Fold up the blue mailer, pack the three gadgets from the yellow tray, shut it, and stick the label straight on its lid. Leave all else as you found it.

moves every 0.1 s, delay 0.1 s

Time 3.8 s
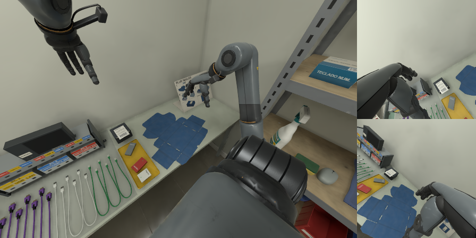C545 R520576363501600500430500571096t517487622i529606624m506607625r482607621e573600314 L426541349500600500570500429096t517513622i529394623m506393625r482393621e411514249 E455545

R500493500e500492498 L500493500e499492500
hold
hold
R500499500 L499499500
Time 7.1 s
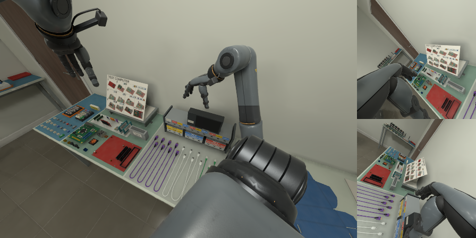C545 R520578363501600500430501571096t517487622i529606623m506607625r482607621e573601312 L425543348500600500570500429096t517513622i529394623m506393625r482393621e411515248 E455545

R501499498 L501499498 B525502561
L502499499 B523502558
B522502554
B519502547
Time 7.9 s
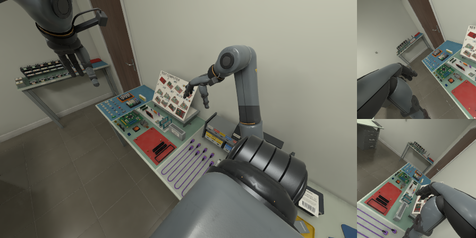C545 R520578363501600500430501571096t517487622i529606623m506607625r482607621e573601313 L425543348500600500570500429096t517513622i529394623m506393625r482393621e411515249 E455545

B505501515
R502500499 L503499500 B503501508
B498501504
B491501502
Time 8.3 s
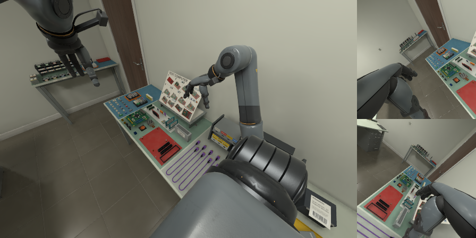C545 R520578363501600500430501571096t517487622i529606623m506607625r482607621e573601313 L426543348500600500570500429096t517513622i529394623m506393625r482393621e411515249 E455545

R502499499 B483501502
B476501504
B468501507
B461500508
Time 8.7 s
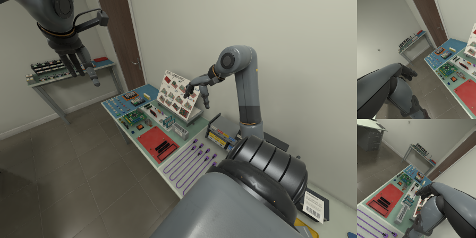C545 R520578363501600500430501571096t517487622i529606623m506607625r482607621e574601312 L426543348500600500570500429096t517513622i529394623m506393625r482393621e412515248 E455545

B455500508
B450500507
B444499506
B439499506
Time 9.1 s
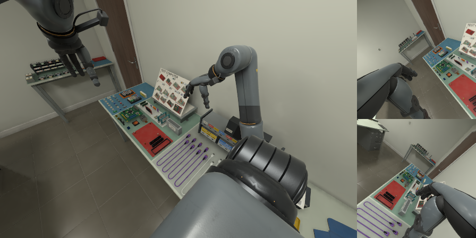C545 R520578363501600500430501571096t517487622i529606623m506607625r482607621e574601312 L426543349500600500570500429096t517513622i529394623m506393625r482393621e411515249 E455545

B435499505
B432499503
B430498502
B429498501
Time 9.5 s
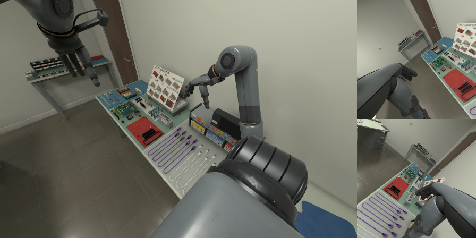C545 R520578363501600500430500571096t517487622i529606623m506607625r482607621e573601312 L426543349500600500570500429096t517513622i529394623m506393625r482393621e411515249 E455545

B428498500
B429499498
B430499496
B432499496
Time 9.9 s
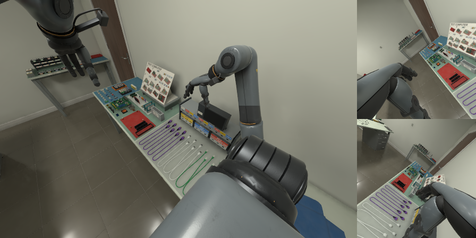C545 R520578363501600500430500571096t517487622i529606623m506607625r482607621e573601313 L426542349500600500570500429096t517513622i529394623m506393625r482393621e411515249 E455545

B435499496
B438499496
B443499496
B448499496
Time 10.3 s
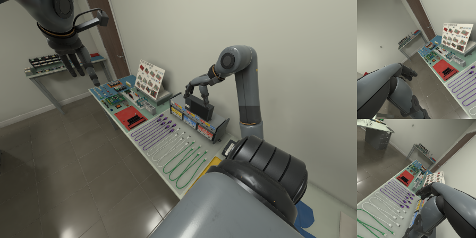C545 R520578363501600500430500571096t517487622i529606623m506607625r482607621e572601313 L426542349500600500570501429096t517513622i529394623m506393625r482393621e410515250 E455545

B454499496
B460499496
B468499496
B475499497
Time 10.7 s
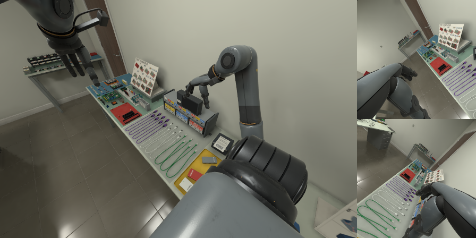C545 R520578363501600501430500571096t517487622i529606623m506607625r482607621e572601313 L426542349500600500570501429096t517513622i529394623m506393625r482393621e410515250 E455545

B482500497
B489499498
B497499498
B501499493
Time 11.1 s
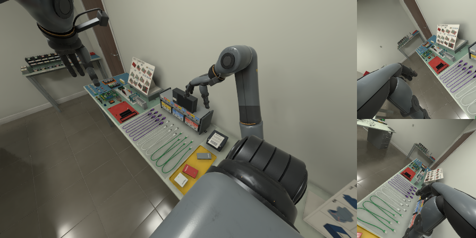C545 R520578363501600501430500571096t517487622i529606623m506607625r482607621e573601313 L426542349500600500570501429096t517513622i529394623m506393625r482393621e410515250 E455545

B504499483
B505499471
R502500500 L502500501 B507499461
B508499451
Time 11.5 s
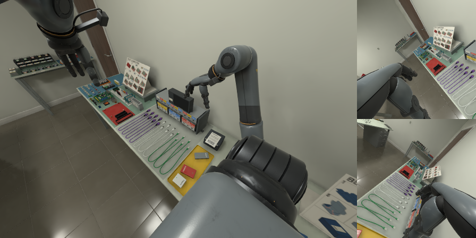C545 R520578363501600500430501571096t517487622i529606623m506607625r482607621e574601313 L426543349500600500570500429096t517513622i529394623m506393625r482393621e412515249 E455545

R503500500 B510499443
L502500501 B511499436
B512499431
R500500500 B512499426
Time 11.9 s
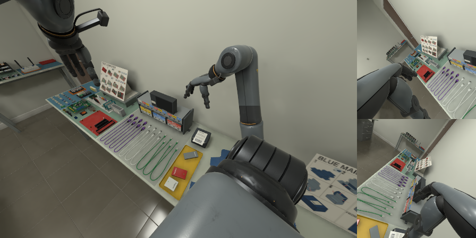C545 R521578363501600500430500571096t517487622i529606623m506607625r482607621e573601313 L426542349500600500570500428096t517513622i529394623m506393625r482393621e411515250 E455545

B513499423
B513498421
B513498422
R501500500 B512498425
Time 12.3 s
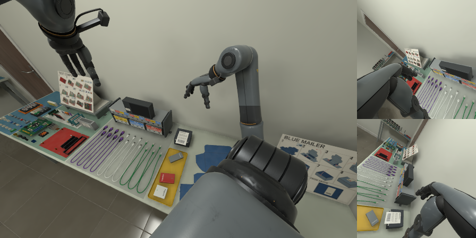C545 R521578363501600500430500571096t517487622i529606623m506607625r482607621e573601313 L426543349500600500570500429096t517513622i529394623m506393625r482393621e411515250 E455545

B512499430
B511499435
B510499441
B508499447
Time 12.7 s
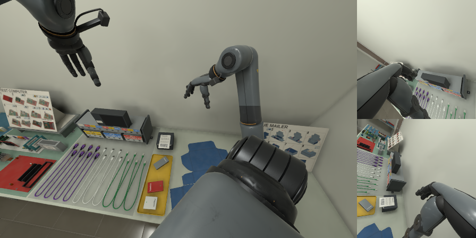C545 R521578363501600500430500571096t517487622i529606623m506607625r482607621e573601312 L426543349500600500570500429096t517513622i529394623m506393625r482393621e411515249 E455545

B506499456
R499500499 L500499499 B505499466
L499499498 B503499476
R498499499 B502499487
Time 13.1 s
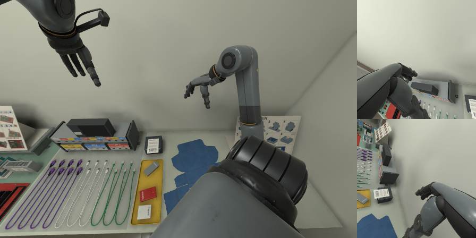C545 R521578363501600500430500571096t517487622i529606623m506607625r482607621e573601312 L426543349500600500570500429096t517513622i529394623m506393625r482393621e411515249 E455545

L497500497 B500499492
R498499499 B498499485
L500500499 B495499469
R503500499 B494499451
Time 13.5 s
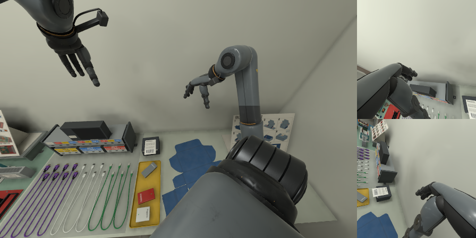C545 R520578363501600500430500571096t517487622i529606623m506607625r482607621e574601313 L426543348500600500570500429096t517513622i529394623m506393625r482393621e411515249 E455545

L506499501 B492499438
L506499502 B491500430
R503500500 L503499501 B490500424
B490500421
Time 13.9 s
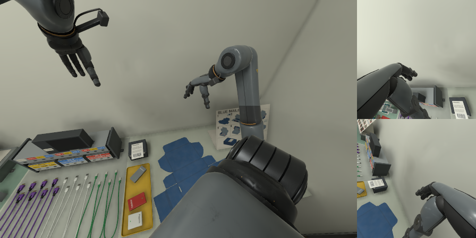C545 R521578363501600500430500571096t517487622i529606623m506607625r482607621e573601312 L426543349500600500570500429096t517513622i529394623m506393625r482393621e411515249 E455545

B490500422
B490500427
B491500434
B492499445
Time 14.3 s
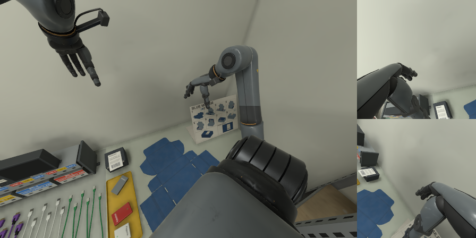C545 R521578363501600500430500571096t517487622i529606623m506607625r482607621e573601312 L426542349500600500570500429096t517513622i529394623m506393625r482393621e411515250 E455545

B494499458
R497499499 L497500499 B496499474
R496499499 L496500498
R495500500 L495501498
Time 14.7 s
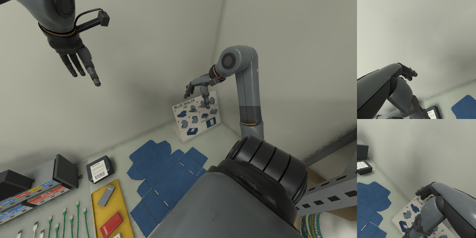C545 R521578363500600500430500571096t517487622i529606623m506607625r482607621e572601312 L426542349499600500570500429096t517513622i529394623m506393625r482393621e410515249 E455545

R496500500 L496501499
hold
hold
hold
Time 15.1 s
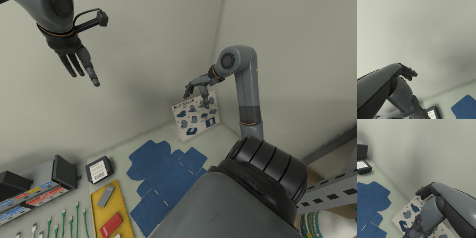C545 R520578363501600500430500571096t517487622i529606623m506607625r482607621e574601313 L426543348500600500570500429096t517513622i529394623m506393625r482393621e411515249 E455545

hold
hold
hold
B500500500 E503502
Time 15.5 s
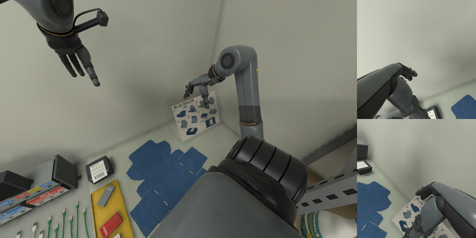C545 R520578363501600500430500571096t517487622i529606623m506607625r482607621e573601313 L426542349500600500570500429096t517513622i529394623m506393625r482393621e410515249 E455545

E520512
E550529
E584548
E610563
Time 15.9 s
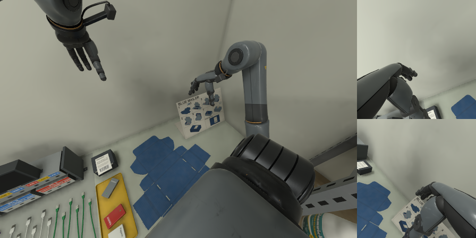C547 R530577362501600500435500576096t517487622i529606623m506607625r482607621e579600308 L435542354500600500564500424096t517513622i529394623m506393625r482393621e412514256 E460547

E619569
E611565
E585550
E551529
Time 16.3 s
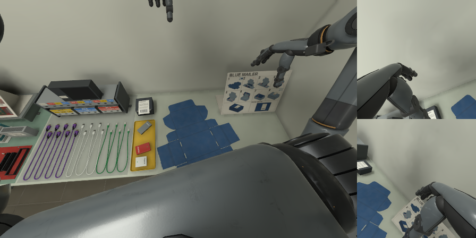C563 R586573338501600500477500597096t517487622i529606623m506607625r482607621e605596268 L498537375500600500522500402096t517513622i529394623m506393625r482393621e434510299 E487563

hold
hold
hold
hold
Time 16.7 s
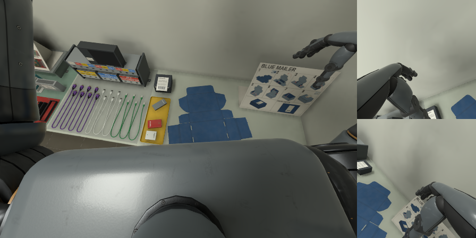C569 R603571323501600500494500600096t517487622i529606623m506607625r482607621e609594251 L522536376500600500505500400096t517513622i529394623m506393625r482393621e445508311 E497569

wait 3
L501502500500500499500
L502506501499499497500
L504512503499497494500
L506518504498495491500
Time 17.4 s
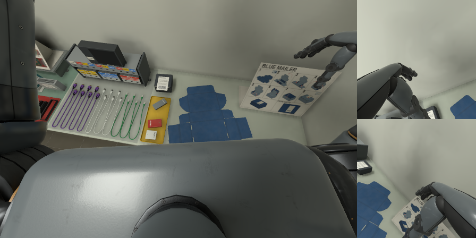C569 R603571323501600500495500600096t517487622i529606623m506607625r482607621e609594251 L523537376502600500505500400096t517513622i529394623m506393625r482393621e445509312 E497569

L508524504497494488500e494511504
L510529504496493486500e492513504
L511534504494491483500e492517506
L512539502492489480500e489521506
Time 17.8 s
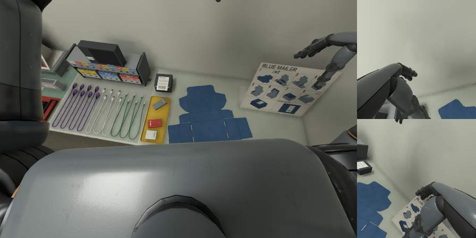C569 R603571323501600500495500600096t517487622i529606623m506607625r482607621e609594251 L528547377519598496513494401096t517513622i529394623m506393625r482393621e443514314 E497569

L513543500491487478500e487525506
L514545497488484476500e486528505
L514548494485482473500e486531505
L514550491482480472500e485533503
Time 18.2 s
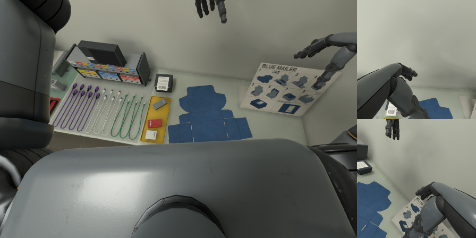C569 R603571323501600500495500600096t517487622i529606623m506607625r482607621e609594250 L535565377550586490527473408096t517513622i529394623m506393625r482393621e438525316 E497569

L513550488479477471500e484535501
L510551484476474470500e483535500
L508551481472472469500e481538496
L506550478468470469500e482539494
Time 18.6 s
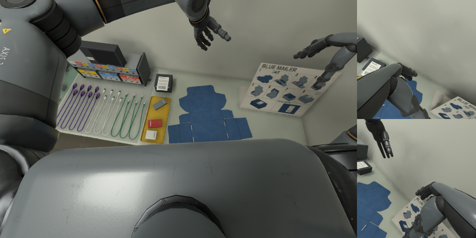C569 R603571323501600500495500600096t517487622i529606623m506607625r482607621e609594250 L542586372585552492534434433096t517513622i529394623m506393625r482393621e432539317 E497569

L503549475464468470500e482539491
L499548473461467470500e481540488
L496546471459466471500e481539485
L493547468457465472500e482539482
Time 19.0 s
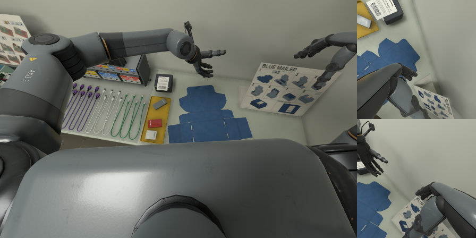C569 R603571323501600500495500600096t517487622i529606623m506607625r482607621e609594250 L544605363597511520513401492096t517513622i529394623m506393625r482393621e424556313 E497569

L490546465454465472500e482538479
L487544463453465473500e483537477
L485543462452465475500e484535475
L485541459452465476500e486533473
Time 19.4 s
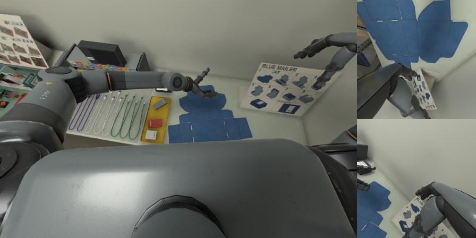C569 R603571323501600500495500600096t517487622i529606623m506607625r482607621e609594251 L539625350576503564462422550096t517513622i529394623m506393625r482393621e417573305 E497569

L484539458453465477500e487531471
L484536456454466477500e487529469
L484533455456467478500e488526469
L484529456459468480500e490522470
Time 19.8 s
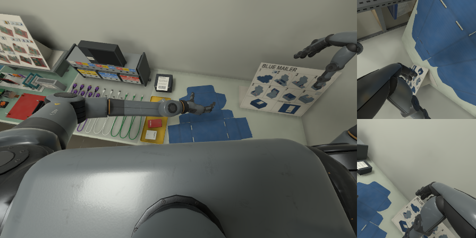C569 R603571323501600500495500600096t517487622i529606623m506607625r482607621e609594251 L531643333543538582415485551096t517513622i529394623m506393625r482393621e411586293 E497569

L484527456460468481500e491519471
L486523458464470483500e492517472
L487520459467472485500e493514473
L487517463471474486500e494511475
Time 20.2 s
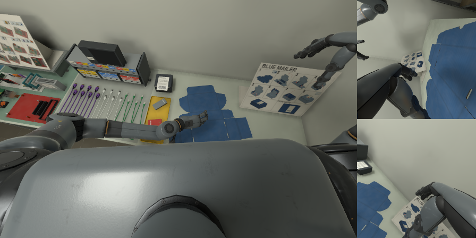C569 R603571323501600500495500600096t517487622i529606623m506607625r482607621e609594251 L523656313523574564404529501096t517513622i529394623m506393625r482393621e407594280 E497569

L488514466474476488500e495510478
L490511469477478490500e496508480
L491509474481481492500e497506483
L492507478485484494500e497505486
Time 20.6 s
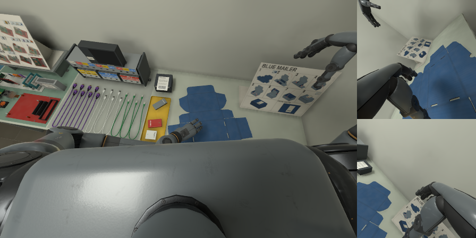C569 R603571323501600500495500600096t517487622i529606623m506607625r482607621e609594251 L518663297520591537419536454096t517513622i529394623m506393625r482393621e404599270 E497569

L494505482488488495500e498504489
L496503487492491496500e499503491
L497502493495495498500
L499501497
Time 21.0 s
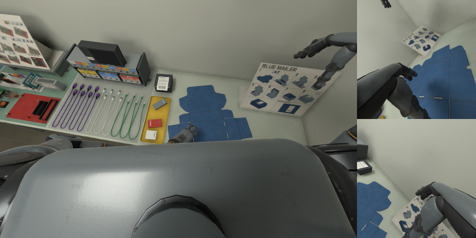C569 R603571323501600500495500600096t517487622i529606623m506607625r482607621e609594251 L515666289521595524433532433096t517513622i529394623m506393625r482393621e403600265 E497569

hold
hold
L500511500
L499521500
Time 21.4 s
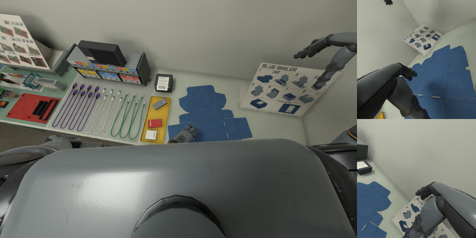C569 R603571323501600500495500600096t517487622i529606623m506607625r482607621e609594251 L515666288521595522434531431096t517513622i529394623m506393625r482393621e403601264 E497569

L499525500500499500500
L499525500e509506498
L499526499e509506500
L499523500
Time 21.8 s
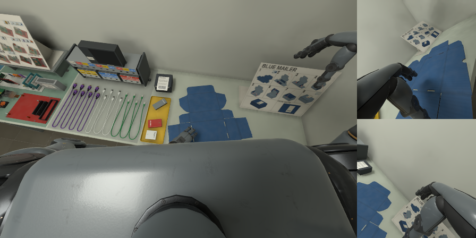C569 R603571323501600500495500600096t517487622i529606623m506607625r482607621e609594251 L515676288521595523435531430096t517513622i529394623m506393625r482393621e406603262 E497569

L500514500
L500505500
hold
hold
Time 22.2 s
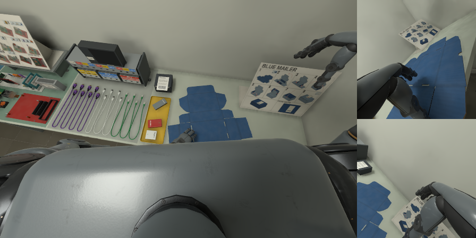C569 R603571323501600500495500600096t517487622i529606623m506607625r482607621e609594251 L515682288521595523435531431096t517513622i529394623m506393625r482393621e408605262 E497569

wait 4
L500501500
Lt500501500
hold
Lt500502499
hold
hold
Lt500501500
L500501501501500500500
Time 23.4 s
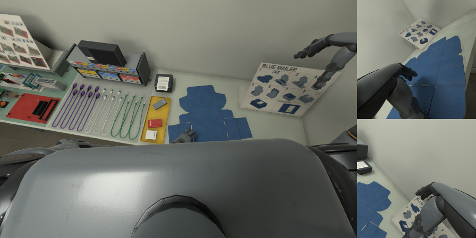C569 R603571323501600500495500600096t517487622i529606623m506607625r482607621e609594251 L515682288521595522435530430096t517513621i529394623m506393625r482393621e408605262 E497569

L504501505
L508500510
L511500513
L512499513t500497501
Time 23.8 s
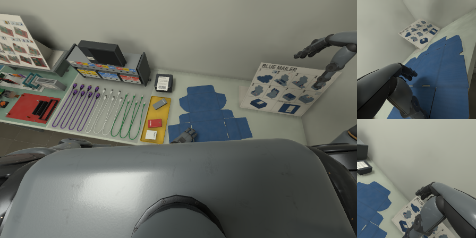C569 R603571323501600500495500600096t517487622i529606623m506607625r482607621e609594251 L516683290520595522435530430096t517516621i529394623m506393625r482393621e410605263 E497569

L511499512
L511499511t500496501
L507500507
hold
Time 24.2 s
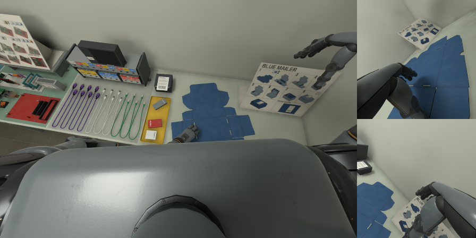C569 R603571323501600500495500600096t517487622i529606623m506607625r482607621e609594251 L521682295521595523435531431096t517514621i529394623m506393625r482393621e414607265 E497569

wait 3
Lt500498500
hold
Lt500497500
L500492498t500497501
